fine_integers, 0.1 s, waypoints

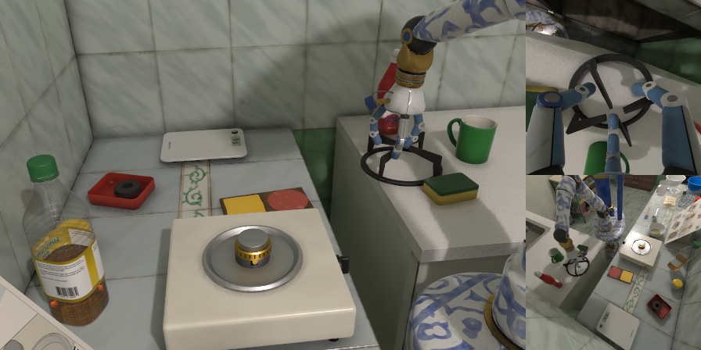R 513 -160 65, 8 3 -100, 76 -65 4, 59, tips 0 -38 147, 33 19 147, -32 19 147. Camera -135 630 552, 72 -48 -50, -56 -83 -1
51347,-15974,6468,28471,13087,1426,5910,0,-3760,14687,3256,1905,14676,-3231,1871,14698

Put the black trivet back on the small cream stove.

51356,-15981,7528,28416,13163,1573,6208,0,-4112,14687,3607,2055,14676,-3538,2026,14648
